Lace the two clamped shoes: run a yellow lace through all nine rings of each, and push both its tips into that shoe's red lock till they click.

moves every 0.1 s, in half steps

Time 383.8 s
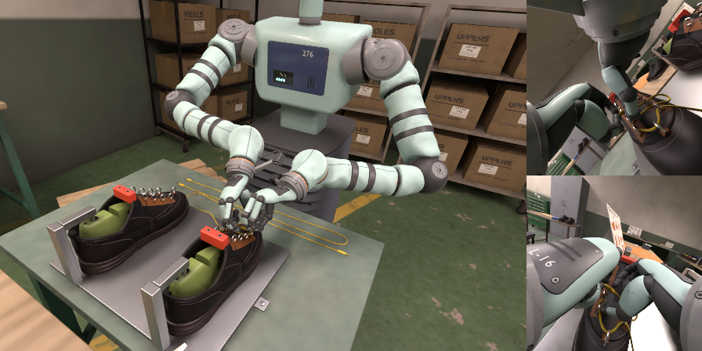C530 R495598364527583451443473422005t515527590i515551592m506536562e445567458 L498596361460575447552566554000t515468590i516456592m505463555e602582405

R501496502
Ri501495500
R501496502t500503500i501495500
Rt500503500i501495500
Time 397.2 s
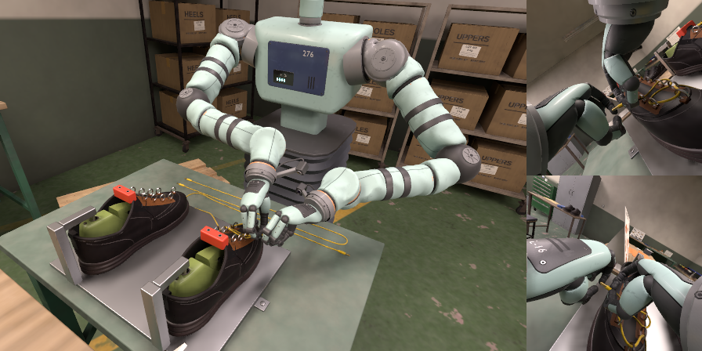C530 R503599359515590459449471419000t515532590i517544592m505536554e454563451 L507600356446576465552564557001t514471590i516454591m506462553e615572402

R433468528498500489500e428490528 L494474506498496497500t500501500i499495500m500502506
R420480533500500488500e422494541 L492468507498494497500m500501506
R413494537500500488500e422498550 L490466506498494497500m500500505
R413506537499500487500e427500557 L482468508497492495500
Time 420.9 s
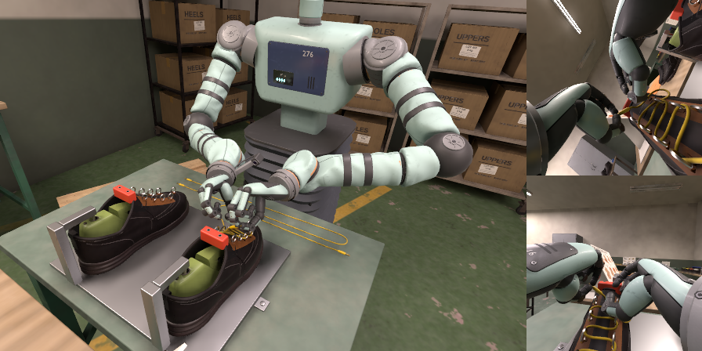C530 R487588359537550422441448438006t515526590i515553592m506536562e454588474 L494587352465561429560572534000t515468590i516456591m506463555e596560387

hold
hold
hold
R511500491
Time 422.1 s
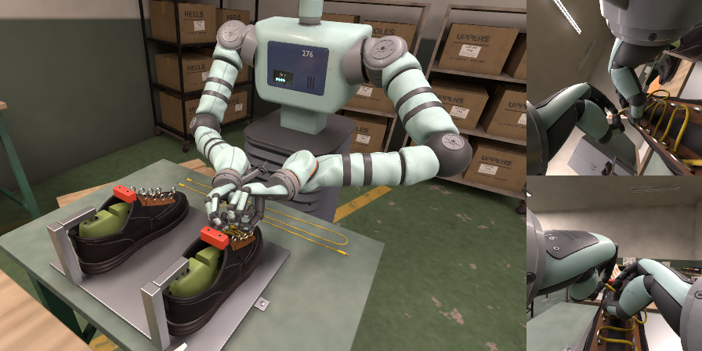C530 R491590354536550421440447439001t515529590i515549592m506536562e459587471 L493587352465561429560573534000t515468590i516456591m506463555e596560387

Rt500502500i501495500
Rt500503500i501495500
Rt500501499i500498499
Rt501505497i501495496m500500498
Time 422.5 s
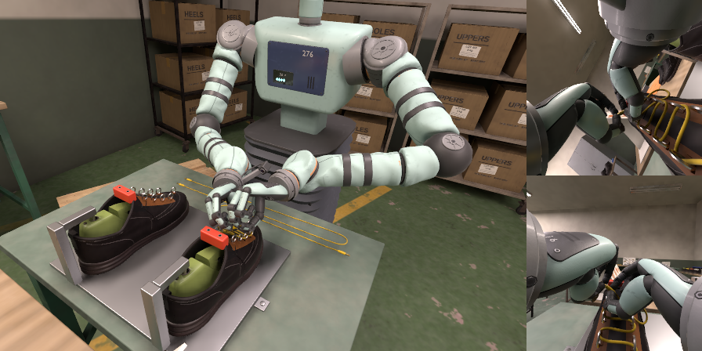C530 R491590354536550421440447439000t515530591i516546593m506536562e459587471 L493587352465561429560573534000t514468590i516456591m506463555e596560387

Rt502510494i502491493m500500497
Rt502511494i502490493
Rt501511494i502489493m500500497 Le500508504
Ri502489494 Le505528516
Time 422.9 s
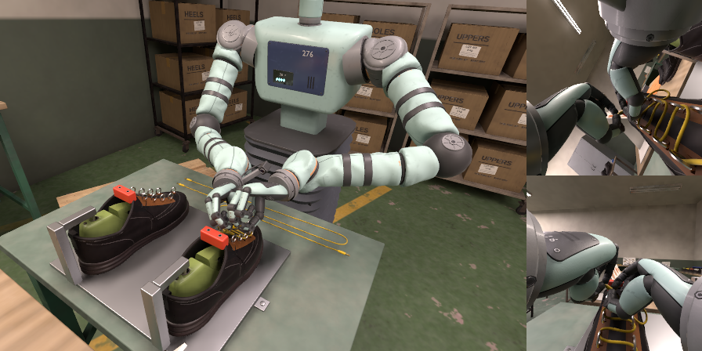C530 R491590354536550421440447439000t515532589i516545591m506536559e459587471 L493587352465561429560573534000t514468590i516456591m506463555e596561388

Rm500500497 Le505542525
Ri502489493 Le504546528
hold
Rt501511494m500500498
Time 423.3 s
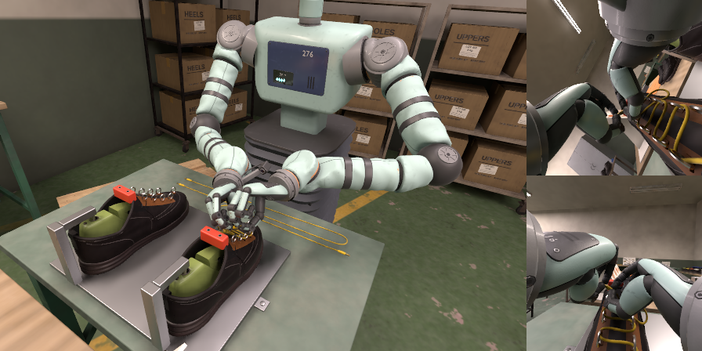C530 R491590354536550421440447439000t515532590i516544591m506536556e459587471 L493587352465562429560572534000t514468590i516456591m506463555e597569392

L499496503e499506505
hold
Rm500501498
Li500502499
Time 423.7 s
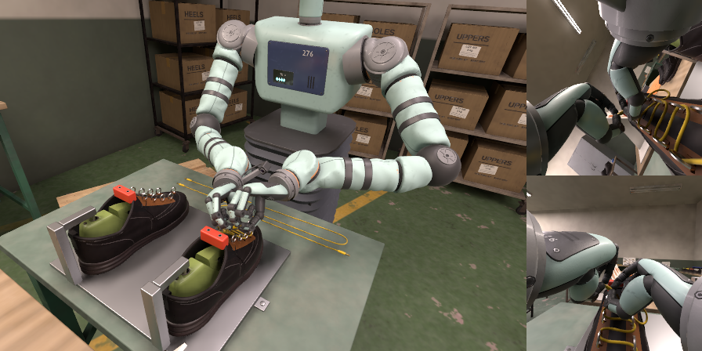C530 R491590354536550421440447439000t515532590i516544591m506537553e459587471 L493587352465561429560573533000t514468590i516456591m506463555e597570393

L501496502t500499500i500501500
R501496502 Lt500501500i500499500
hold
R499496503501500502500 Lt500502500i500498500
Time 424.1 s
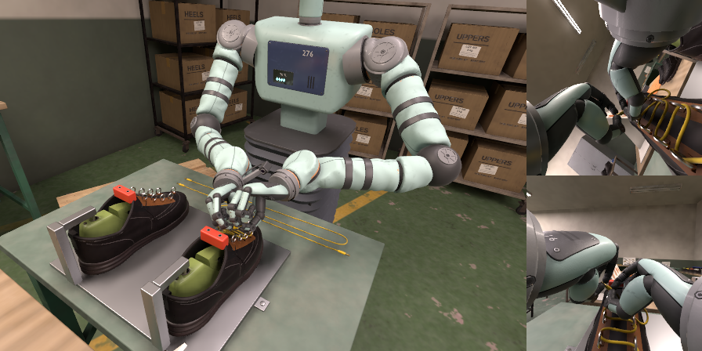C530 R491590354536550421440447439000t515532590i516544591m506537553e460587470 L494587352465561429560573534000t514469590i516455591m506463555e597570393

R498494504507506508500 L499496503507504508500t500502500i500497500
R495494507514512515500 L498498504514510515500t500505500i499495500
R494494510517514520500e499490487 L503494505517514520500i499494500m500500504
R496494509518514522500e503490485 L510488506517516520500t500502500m500500505
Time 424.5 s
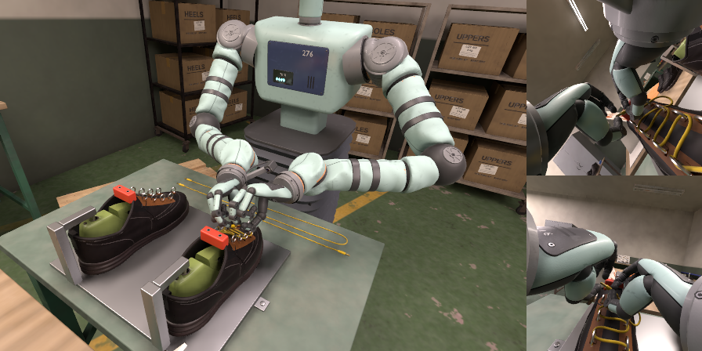C530 R489590355523561424442446439000t515532590i516544591m506537553e460586469 L494587353453563439554576537004t514474590i515449591m506464557e600569394

R494494510518514522500 L512488505517516520500m500500505
R493492508518516522500 L514490504518514519500m500500504
R493494508518516522500 L514492501518514519500m500500502
R495494507518516522500 L515492498517514520500
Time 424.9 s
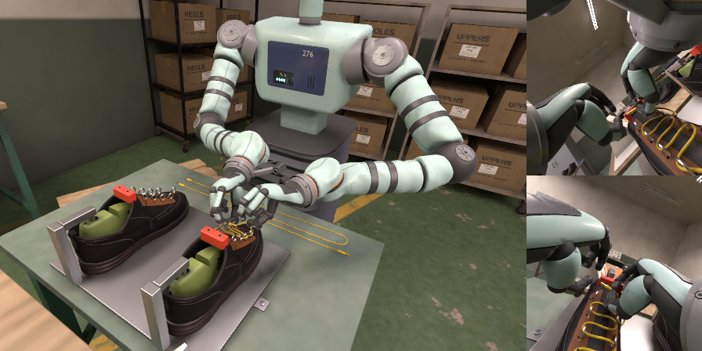C530 R488590357503573432444445438000t515532590i516544591m506537553e463585466 L496585353437562454547578542005t514474590i515448592m506464562e607568395

R495494507518516522500 L508498498517516520500m500500501e515510514
R495496507519516524500e516484477 L499504498518516519500e503522517
R495496507518514522500e509476472 L495508499517514518500
R496500505519514521500e511474471 L496512498516514519500
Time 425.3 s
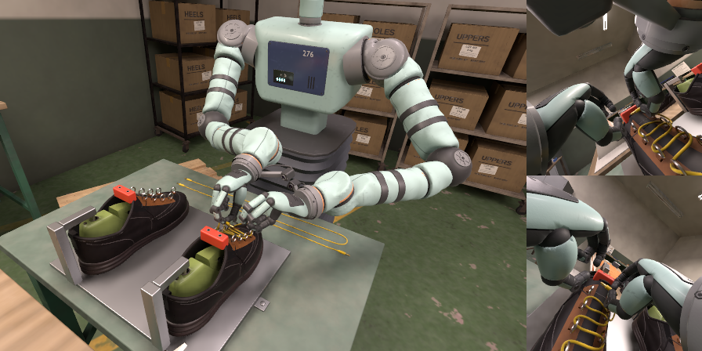C530 R486590358485580442446444437000t515532590i516544591m506537553e467582462 L496587353425558468541578547005t514474590i515448592m506464562e609573400

R499502503519516521500e519470468 L497514495517516520500
R503506501518516522500e523470468 L499520494517516520500
R504506500513512518500 L501520495514512515500
R503508501510508513500e517480481 L503520498509508508500
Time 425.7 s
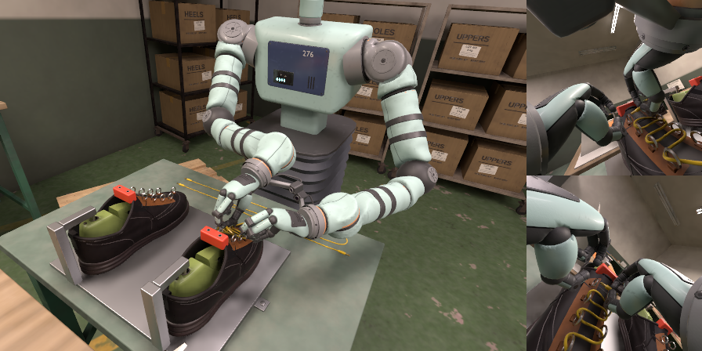C530 R486592358466583455448444436000t515532590i516544591m506537553e472576456 L496591352415550484536578552005t514474590i515448592m506464562e601588412

R501504502506504506500e506484487 L501510502505504504500
hold
hold
hold
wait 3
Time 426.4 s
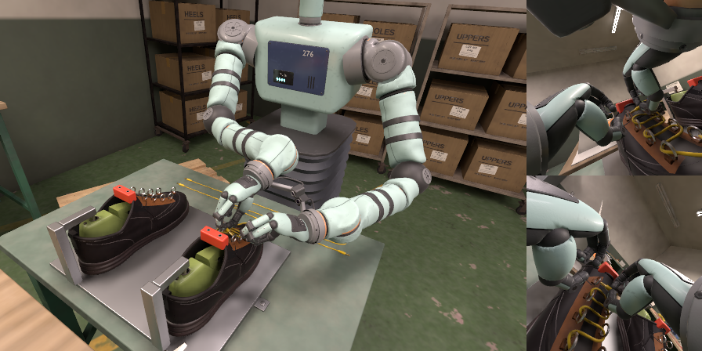C530 R486593358463583458448444435000t515532590i516544591m506537553e472575455 L496593352414549487535577553005t514474590i515448592m506464562e599590415

hold
L497494502
hold
L499496503
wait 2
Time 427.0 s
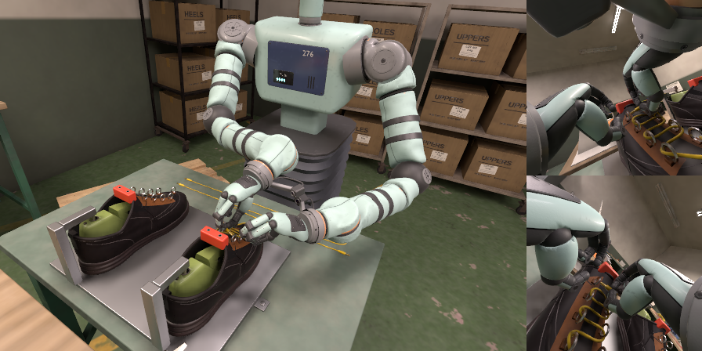C530 R486593358463583458448444435000t515532590i516544591m506537553e472575455 L496592352414549487535577553005t514474590i515448592m506464562e599590414

R502498499498500504500 L496498505
R504500495495500507500e498488489 L491500505499500503500
R506500494497498506500 L488502503498500504500
R508500493e505484488 L488502503498500504500
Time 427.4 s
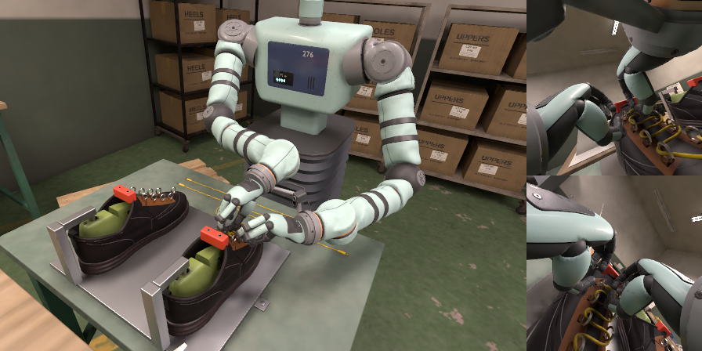C530 R487594357460581456451441436000t515532590i516544591m506537553e472573453 L494593352413547486534578552005t514474590i515448592m506464562e596592416

R509498492e508480486 L488500503
R510500494e509480488 L492500502
Re507488492 L492500502
R503498501 L494500501t500499500i500502500
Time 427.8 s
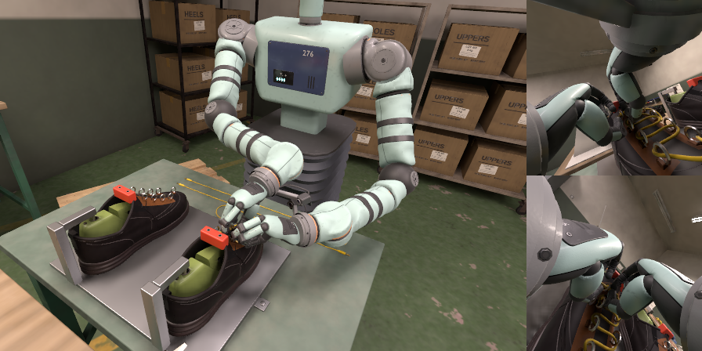C530 R489594355460581456451441436000t515532590i516544591m506537553e474570451 L492594352412546486533579552005t514474590i515448592m506464562e593593417

L495500503t500495500i500505500
R499496503
Li500505500
L499498503t500497500i500500499
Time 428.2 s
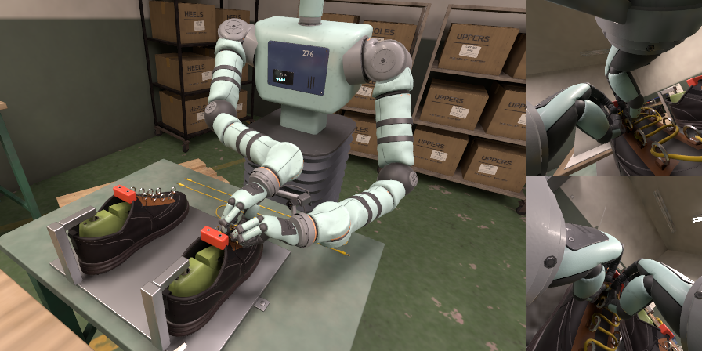C530 R489594355460581456451441436000t514532590i516544591m506537553e474570451 L492594352412546486533579552000t514469591i515451593m506464562e592593417

Li500500499
Lt501501499i501503498
Lt501499498i501507497m500500498
Lt501496497i502509496m500500497
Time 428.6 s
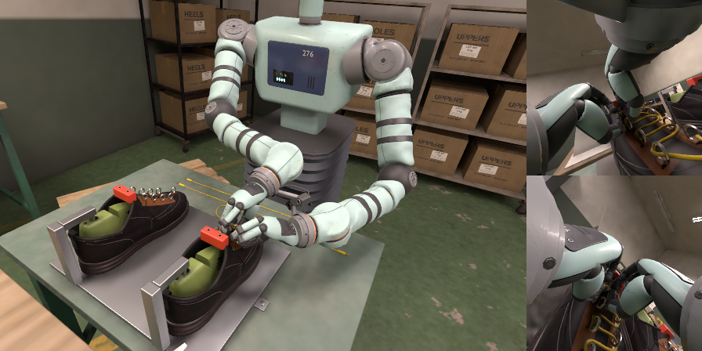C530 R489594355460581456451441436000t514532590i516544591m506537553e474570451 L491594351412546486533579552000t515468589i515453591m506464561e592593417

hold
Lm500500497
Lt500497499i500503499
Lt500499500i500501500m500500499
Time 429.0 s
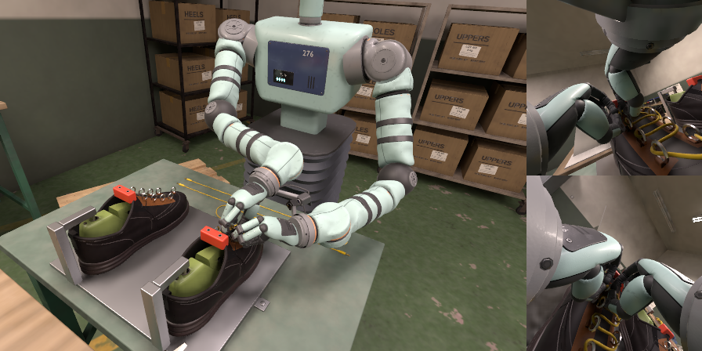C530 R489594355460581456451441436000t514532590i516544591m506537553e474570451 L492595352412546486533579552000t515468589i516455590m506464558e592593417

Lt500501500i500499500m500500502
hold
Lt500502500i500497500
Lt500503500i500497500
Lt500503500i500496500
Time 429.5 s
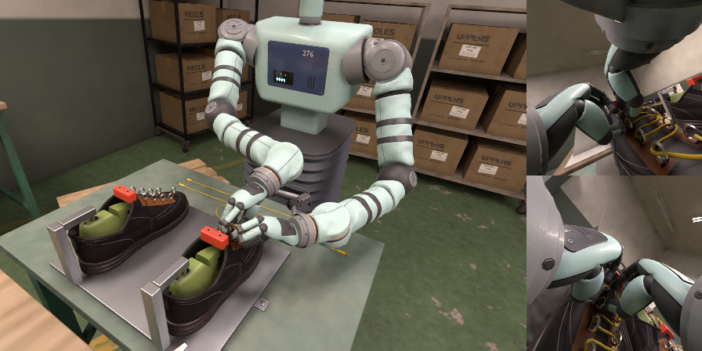C530 R489594355460581456451441436000t514532590i516544591m506537553e474570451 L491594352412546486533579552000t515470589i516453590m506464560e592593417

Lt500501500
Li499497501
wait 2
Li500501500
Lt499499501i499500501m500500502
L497496502t500496501i500504501
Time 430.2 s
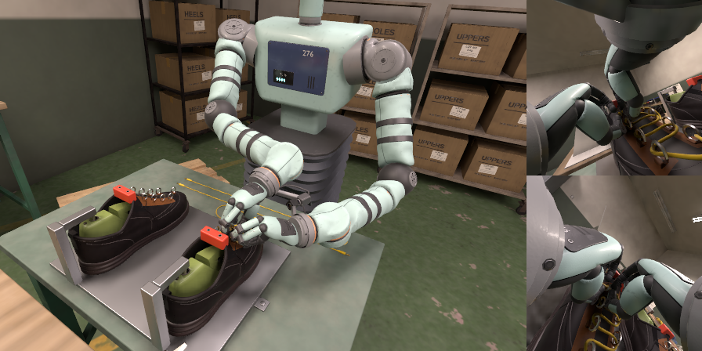C530 R489594355460581456451441436000t514532590i516544591m506537553e474570451 L491594352412546486533579552001t515471589i516450591m506464560e592593417

Lt500496501
L498498504t500499501
L498498504t500499499i500502498
Lt501497498i501505496m500500498
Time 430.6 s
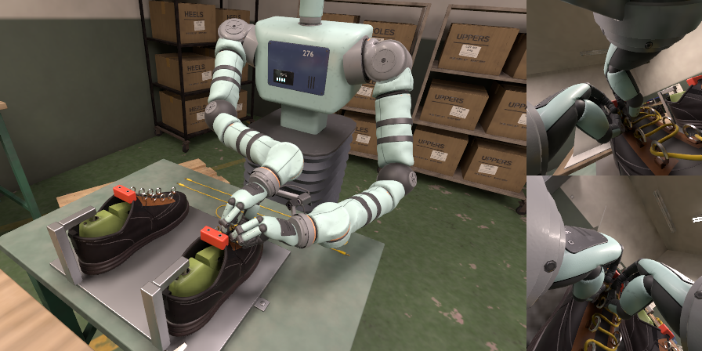C530 R489594355460581456451441436000t514532590i516544591m506537553e474570451 L491595352412546486533579552000t514468590i515451593m506464562e592593417

Lt501495497i502507495m500500497
hold
Li502508495m500500497
Lt501496499
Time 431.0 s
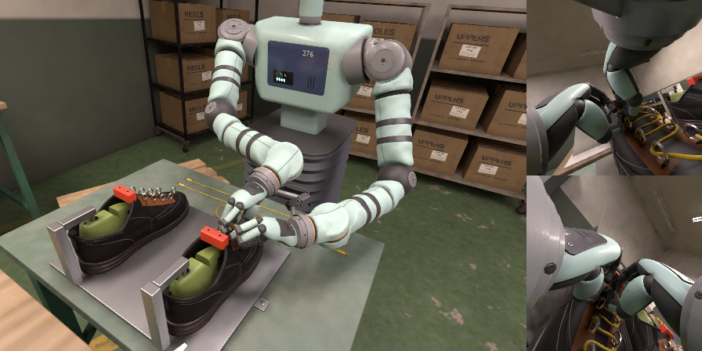C530 R489594354460581456451441436000t515532590i516544591m506537553e474570451 L491595351412546486533579552000t515467589i516451592m506464559e592593417

Lm500500497
Lt500497499i500507496
Lt500499500i500503499m499500500
L500496504t500501500i500499500m500500502
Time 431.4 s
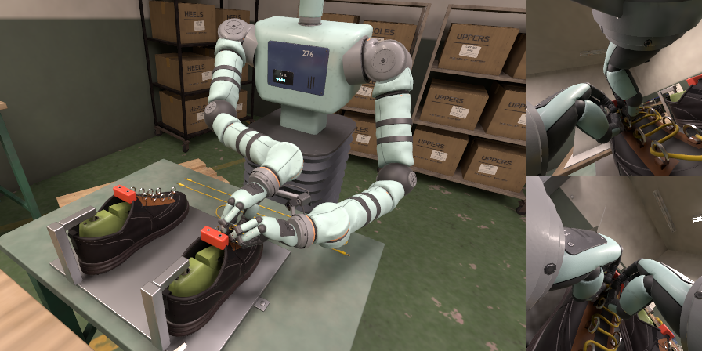C530 R489594354460581456451441436000t515532590i516544591m506537553e474570451 L491595351412546486533579552000t514466589i515452592m505464556e592593417

L501496502t500502500
L501496502t500502500i500498500
R493494508 L506492503t500503500i500497500
R487492514e480502502 L516488504
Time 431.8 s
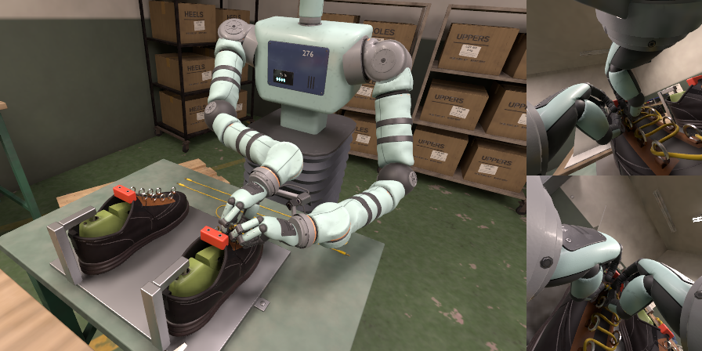C530 R488594355460581456451441436000t515532590i516544591m506537553e473570451 L492594351412546486533579552000t514469589i516449592m506464558e593593417

R486492515e475500501 L519486505t500502500m500500501
R486492515e478500501 L517486506t500502501m500500503
R490494510e487498501 L510490506t500502501i499500499
R497496506 L504494502t500502501m500500503
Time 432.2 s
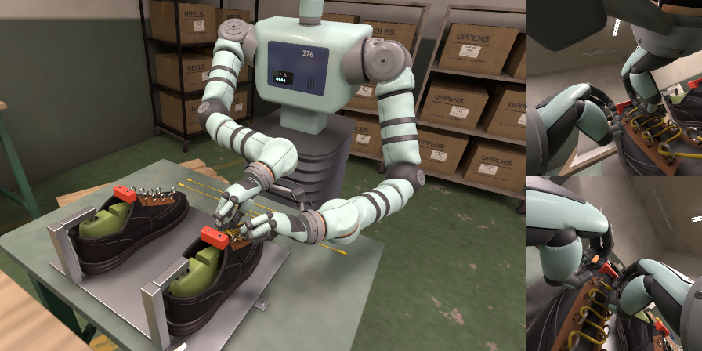C530 R486593358460581456451441436000t515532590i516544591m506537553e469571452 L495592352412546486533579552003t514472590i516448592m506464560e597592417

hold
hold
hold
R503498501502502503500 L495500503499502503500t500501500
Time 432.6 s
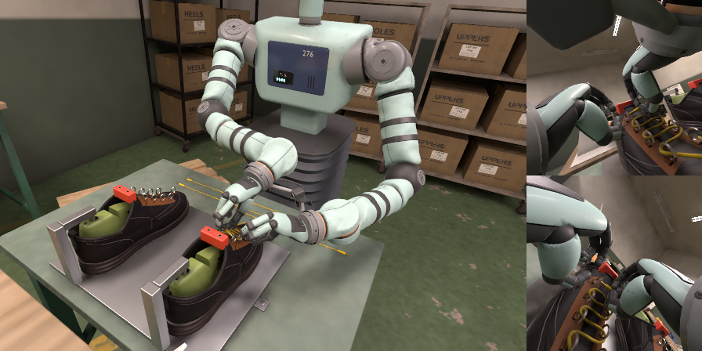C530 R486593358460581456451441436000t515532590i516544591m506537553e469571452 L495592352412546486533579552004t514473590i515448592m506464562e597592417

R505500497504502507500e511484487 L492502502
R509500495e509480483 L489502502498502501500
R509498492e511482487 L487502501498502501500
R509498492e512482488 L488500500
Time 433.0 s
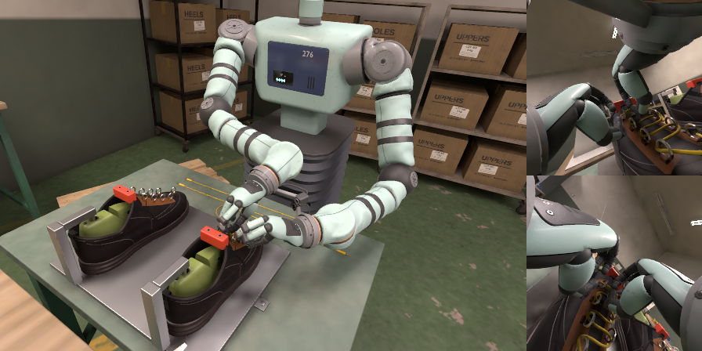C530 R488594356457580458452441435000t515532590i516544591m506537553e471567449 L493594352411545487533580551005t514473590i515448592m506464562e593594418

R508498493e510482490 L492498502
Re508488493 L494500501
L494500501t500498500i500503500
L495498503t500495500i500505500
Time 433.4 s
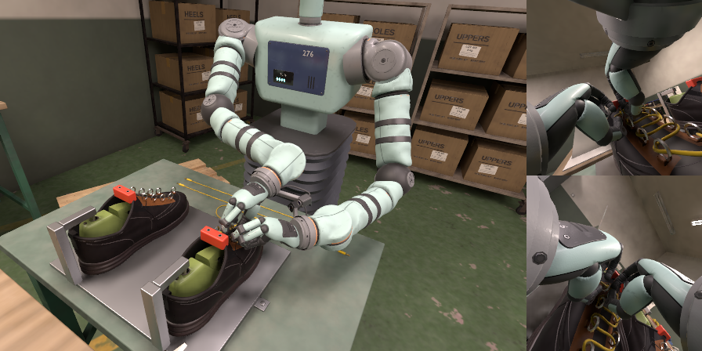C530 R489594355457580458452441435000t515532590i516544591m506537553e472565448 L492594351411545487533580551003t514473590i515449592m506464562e591594418

R499498503
Li500505500
Lt500498500i500505500
Lt500498500i501505500
